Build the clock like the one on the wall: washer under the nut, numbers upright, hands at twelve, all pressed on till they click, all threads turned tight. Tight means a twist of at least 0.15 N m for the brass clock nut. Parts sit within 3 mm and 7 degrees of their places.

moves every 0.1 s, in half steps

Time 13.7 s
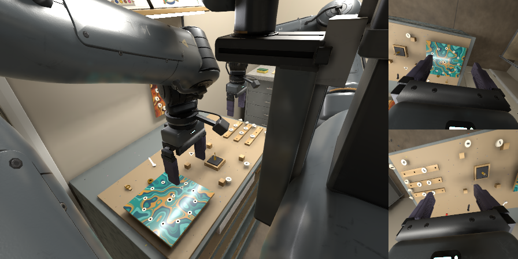C531 R544596451500600500440500420094e602509405 L494580342500600500440500420094e469491270

hold
R500498500 L500496500
R500490500e500490500 L500490500e500490500
R500480500e500478500 L500480500e499478502
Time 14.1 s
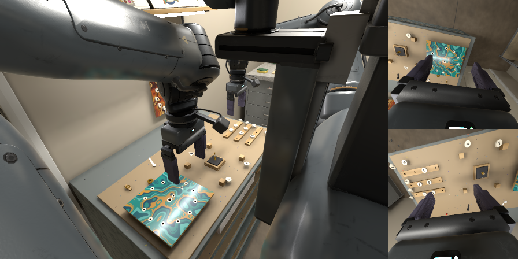C531 R544594451500600500440500420094e602509405 L494578342500600500440500420094e469490269

R500470500e500470500 L500470500e499470502
R500462500e500464500 L500462500e500464500
R500454500e500458497 L500454500e503458497
R500450500e500454497 L499450502e505456497
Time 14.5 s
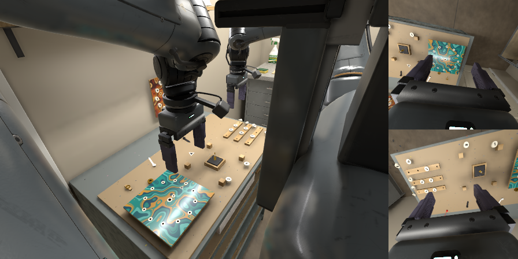C531 R544585451500600500440500420094e602501405 L494569342500600500440500420094e469482269

R500456500e498458499 L500456500e501458498
R500460500e500460500 L500462500e499460502
R500460500e500460500 L500462500e499460502
R500460500e500460500 L500460500e500460500
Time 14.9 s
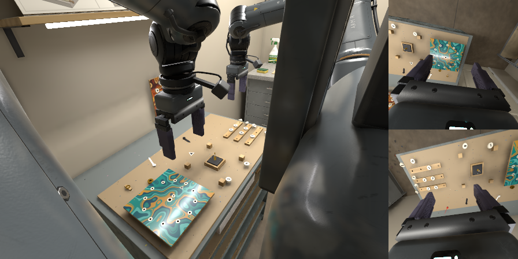C531 R544575451500600500440500420094e602491404 L494560342500600500440500420094e470473269

R500458500e500460500 L500458500e501460498
R500460500e500460500 L500460500e500460500
R500460500e500460500 L500460500e500460500
R500462500e500460500 L501462498e500460500
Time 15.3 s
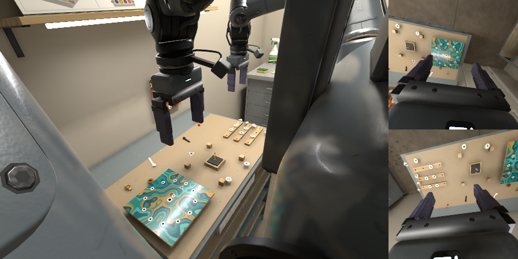C531 R544566451500600500440500420094e602482404 L494551342500600500440500420094e470464269

R500460500e500460500 L500460500e500460500
R500460500e500460500 L500460500e499460502
R500460500e500460500 L500460500e499460502
R500460500e500460500 L500460500e500460500
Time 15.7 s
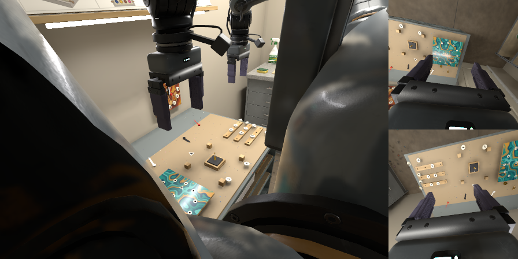C531 R544558451500600500440500420094e602473404 L494542342500600500440500420094e470455269

R500460500e500460500 L500460500e500460500
R500460500e500460500 L500460500e500460500
R500462500e500462500 L500462500e499460502
R500462500e499462502 L500462500e499460502
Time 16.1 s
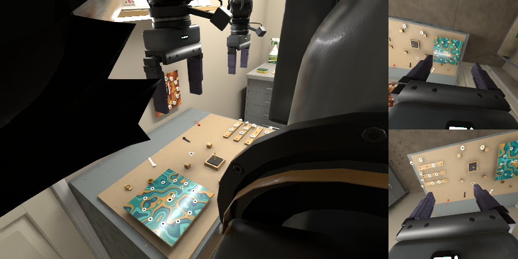C531 R544549451500600500440500420094e602465404 L494533342500600500440500420094e470446269

R500462500e500460500 L500462500e500460500
R500460500e500460500 L500460500e500460500
R500462500e500460500 L500462500e500460500
R500466500e500464503 L500466500e497462503
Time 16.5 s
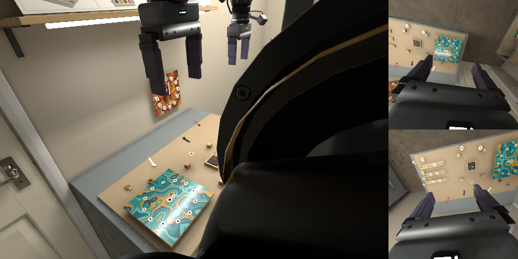C531 R544540451500600500440500420094e602456404 L494525342500600500440500420094e470437269

R500476500e502470504 L500476500e496468505
R500488500e500482503 L500486500e497482503
L500496500
hold
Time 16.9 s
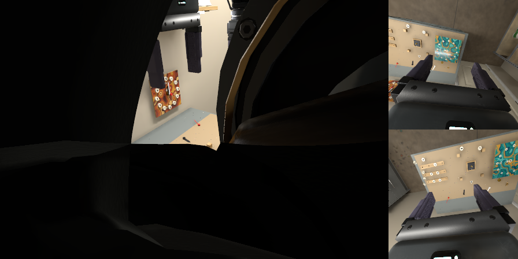C531 R544538451500600500440500420094e602452405 L494523342500600500440500420094e469433270

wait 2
R500498500
B501499500
B503493500
B506484500
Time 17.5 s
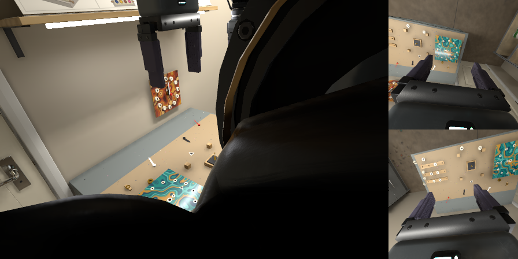C531 R544538452500600500440500420094e602452406 L494522343500600500440500420094e469433271

B510475500
B515466500
B518458500
B521452499
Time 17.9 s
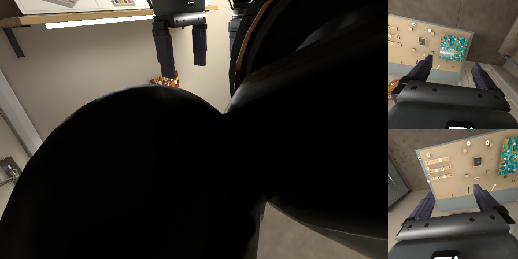C531 R547538467500600500440500420094e606452421 L498522358500600500440500420094e473433286

B523447499
B524443500
B525439500
B527438500
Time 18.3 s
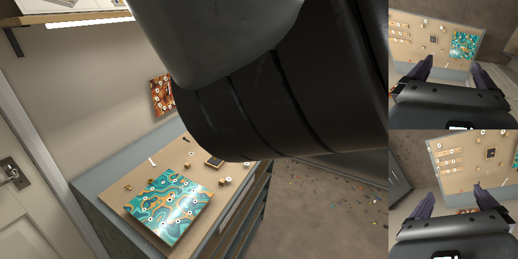C531 R554538493500600500440500420094e612452447 L504522385500600500440500420094e479433312

B527438499
B526440499
B524443500
B523447500
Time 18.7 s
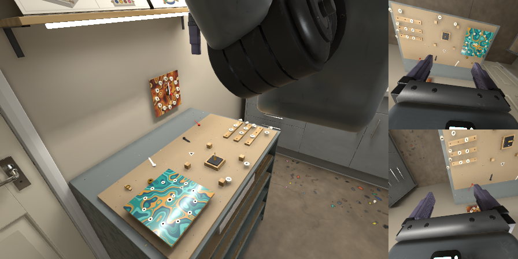C531 R561538521500600500440500420094e619452475 L511522413500600500440500420094e486433340

B520452500
B517459500
B514466500
B511475499
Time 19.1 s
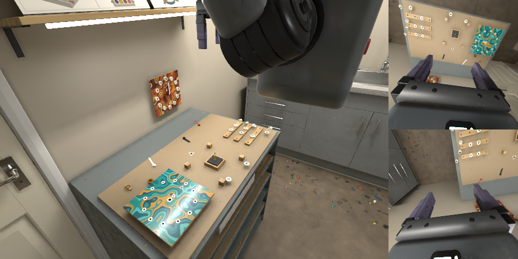C531 R567538541500600500440500420094e624452495 L516522433500600500440500420094e491433360

B507484500
B503493500
hold
hold
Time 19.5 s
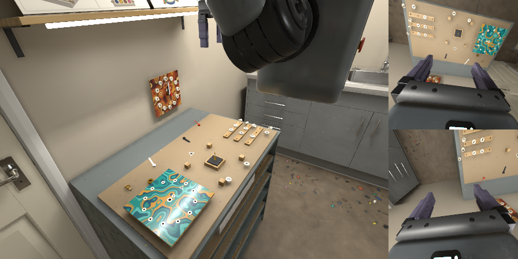C531 R568538546500600500440500420094e626452500 L518522437500600500440500420094e492433365

hold
hold
L490518484500492500500
L477540465501484498500
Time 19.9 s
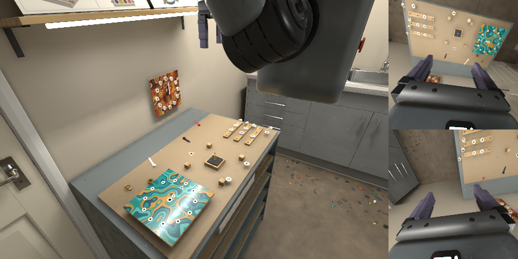C531 R568538545500600500440500420094e626452499 L517524436500600500442500419094e491433364

L461560447501478496500
L453576435501472496500
L449584427500466497500
L449586424500466497500
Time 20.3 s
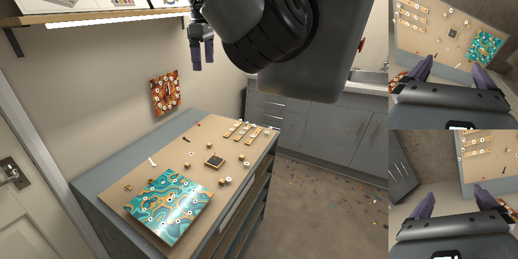C531 R568538545500600500440500420094e626452499 L507540423503600501460502408094e476441356

L446586424501466496500e440544450
L446586424501466496500e445546447
L448584425501466496500e448552447
L448584425500466497500e446562442
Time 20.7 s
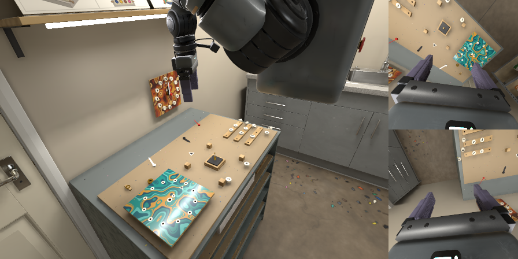C531 R568538545500600500440500420094e626452500 L495559406506600503485504401094e463452345

L448584425500468497500e437594429
L448586425501468496500e434628411
L448586425501466496500e449640398
L446586424500466497500e476622394
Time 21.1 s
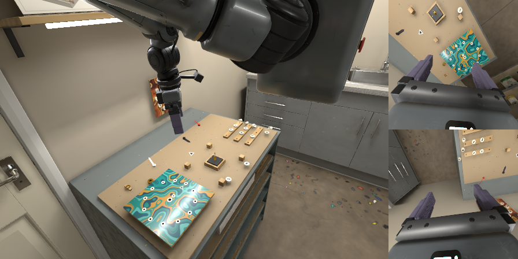C531 R568538546500600500440500420094e626452499 L484578390509600505511504401094e450477325

L445586426500466497500e499608392
L445586426500466497500e516598393
L448586425500466497500e530586398
L446584427500466497500e538572407
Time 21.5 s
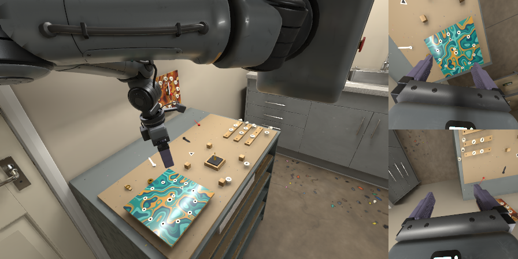C531 R568538546500600500440500420094e626452499 L472597373510599507536503407094e453499302

L445584426500466497500
L445586426501468498500
L446586427501468498500
L446584427501466496500
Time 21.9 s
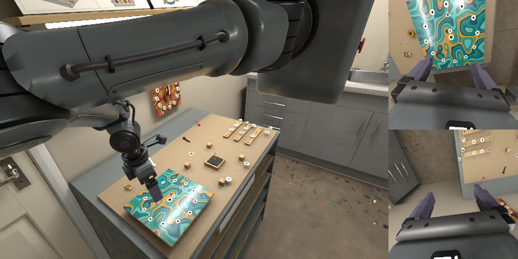C531 R568538545500600500440500420094e626452499 L460616357510599510558502419094e462508287

L448582428501466496500
L453580432501468498500
L464568452501472498500
L479552472500476497500
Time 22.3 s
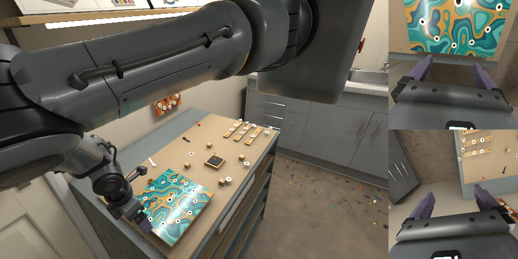C531 R568538545500600500440500420094e626452499 L450633342510599513576501435094e464512285

L491528490500486497500
hold
hold
hold
hold
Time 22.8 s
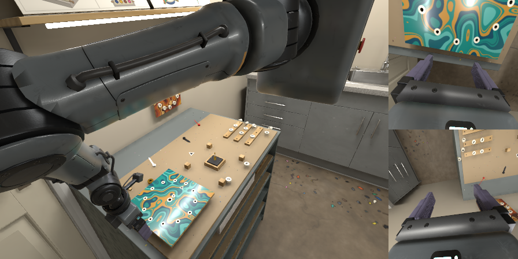C531 R568538545500600500440500420094e626452499 L449637341511598514580500440094e463513286

R502502501
R506504502499502502500
R513508503499504502500
R519514505497504503500 L500500500
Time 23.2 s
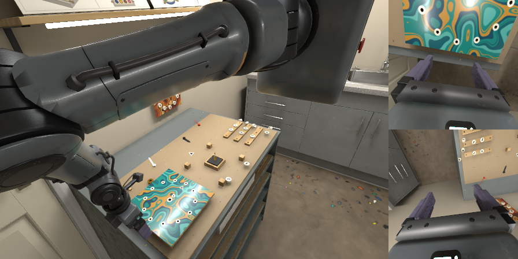C531 R570539546499600499438499421094e627453500 L449637341511598514580500440094e463513286

R523520506496506505500
R529526506496508505500
R532532503496508505500
R534540503495510506500
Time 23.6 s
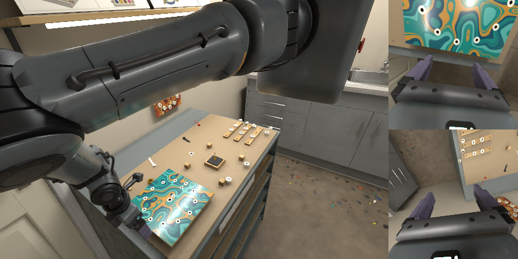C531 R576546547495600496434494425094e634458501 L449637341511598514580500440094e463513286

R534548500492510509500
R532558496491510508500
R527566489491508508500
R521574481487508510500
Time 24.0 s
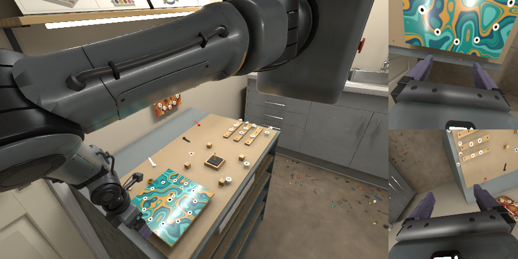C531 R583559545488599489430484431094e643469503 L449637341511598514580500440094e463513286

R513582472487506510500e538578514
R502590463485504511500e534586513 Le505504497
R487594453484502510500e525590513
R475596443484498510500e515594513
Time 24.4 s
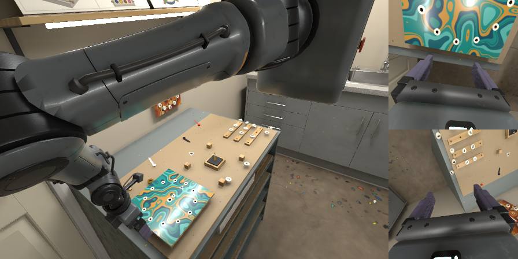C531 R582579537479595478430470436094e650487506 L449637341511598514580500440094e464513286

R460596433483494512500e507598514
R443594421481492510500
R429590410481488510500
R420584399483484512500e464598515
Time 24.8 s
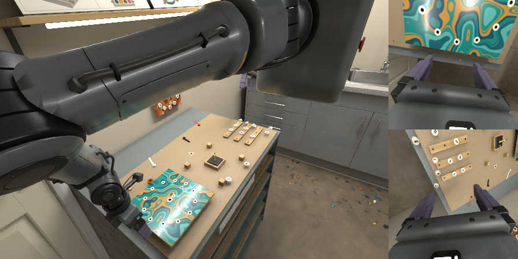C531 R569600518474589463438455436094e648510509 L449637341511598514580500440094e463513286

R409572391484480513500e453590513
R400558383487474513500e436586514
R397550373488470511500e422582513
R396536369491468511500e411574510
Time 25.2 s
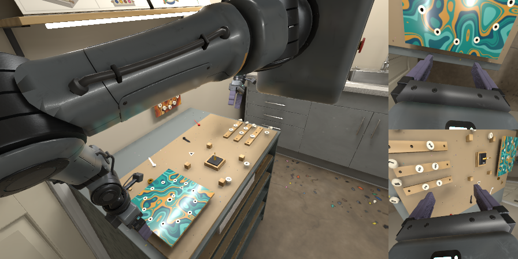C531 R547612491476583449456444430094e634529512 L449637341511598514580500440094e464514286

R403524367494466511500e401562506
R408516366498462512500e392550504
R418508367501458511500e388540500
R430502372504458511500e383528497
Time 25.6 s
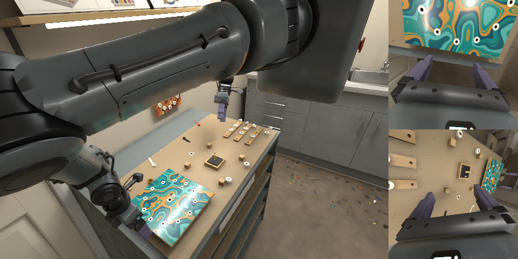C531 R527615462486580442484441421094e611541513 L449637341511598514580500440094e464513286

R440498378509458510500e381514492
R454496386512456510500e381502487
R463494397514456512500e385492482
R473496410517458511500e389482478
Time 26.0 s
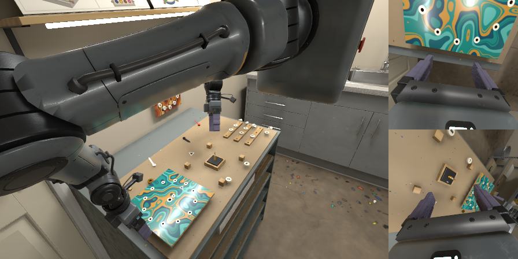C531 R517614438497585448516449416094e585542510 L449637341511598514580500440094e464513286

R483500421519458511500e394476474
R490502434521460509500e401472469
R497504448522462508500e408464467
R499504460524464509500e414458465
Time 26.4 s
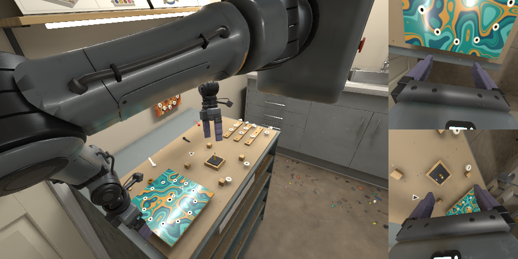C531 R515615424505593463545465418094e562536504 L449637341511598514580500440094e464513286

R500506472522466511500e426458464
R501508483524468509500e434460463
R500508490524470509500e440460463
R500508497522474508500e448464465
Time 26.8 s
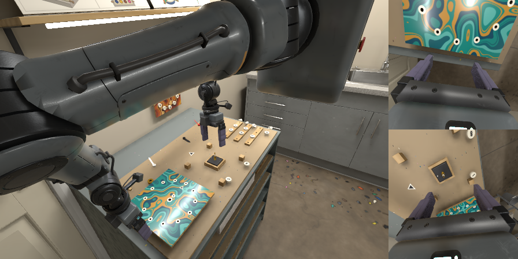C531 R515617420504598481566483427094e547527496 L449637341511598514580500440094e463513286

R500506503520476507500e454466464
R501506506518480507500e463468469
R499504507516482506500e471470476
R498504509513486503500e475474477
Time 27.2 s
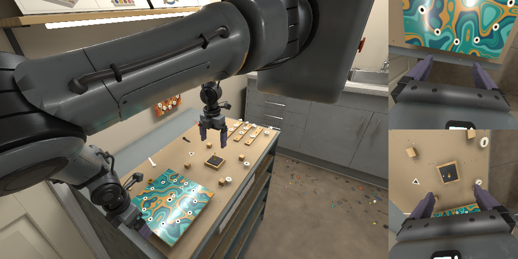C531 R515618422502600495577495436094e539520489 L449637341511598514580500440094e464513286

R496502507510488503500e481480482
R498502506507492504500e487486487
R502502504506496502500 L500500500
hold
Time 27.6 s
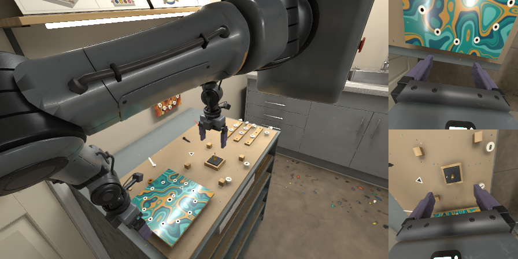C531 R515619423500600500580500440094e536517486 L449637341511598514580500440094e464513286

R500500500500498500500
hold
hold
R500516500
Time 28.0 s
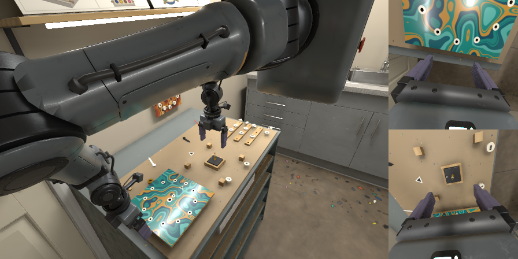C531 R515619423500600500580500440094e536517486 L449637341511598514580500440094e464513286

R498534499
R498540499
R498534499500502500500
R500520500
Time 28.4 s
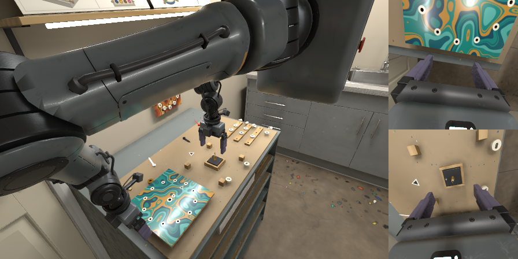C531 R515627423500600500580500440094e536522484 L449637341511598514580500440094e464513286

hold
hold
hold
hold
R508508484500510500460
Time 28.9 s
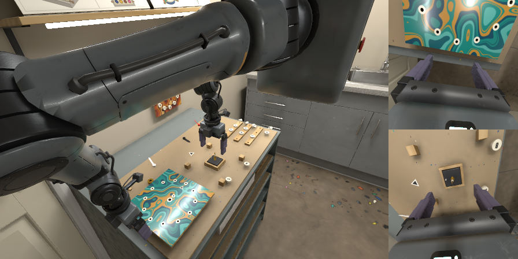C531 R515627423500600500579500439094e536522484 L449637341511598514580500440094e464513286

R519516461500520500460
R532524436500532500460
R541528422500544500500e484548445
R546532413500548500500
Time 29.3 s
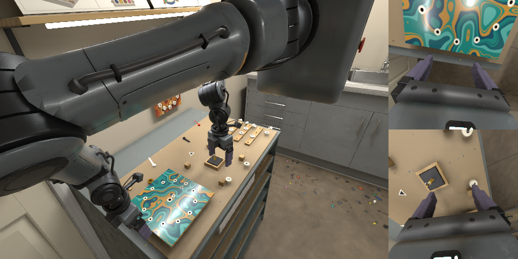C531 R522633408500600500560500420078e533531476 L449637341511598514580500440094e464513286

R543532416500546500460
R533530439500534500465
R519526464500522500500
R507516485500512500500
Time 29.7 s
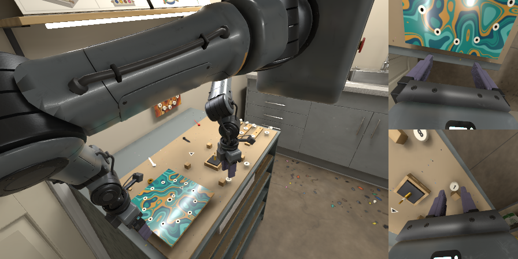C531 R529639396500600500540500408036e533541465 L449637341511598514580500440094e464513286

hold
hold
hold
R502520501
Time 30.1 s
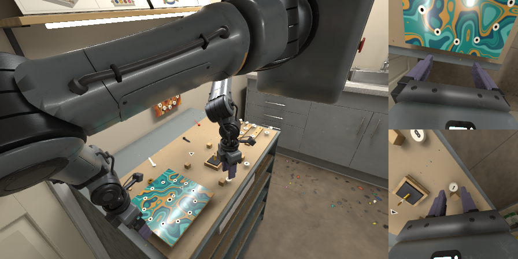C531 R528639396500600500539500408036e533542464 L449637341511598514580500440094e464513286

R502540501
R502544501
R498534499
R500518500
